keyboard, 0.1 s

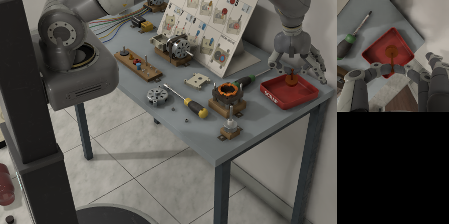R 373 949 1374, 14 98 11, 97 -11 -23, 1, tips 0 -15 157, 30 94 176, 0 10 159, -30 97 176. Camera 1046, -2 62 78, 100 4 0

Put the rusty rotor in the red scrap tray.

> f7 s1 i1 x1
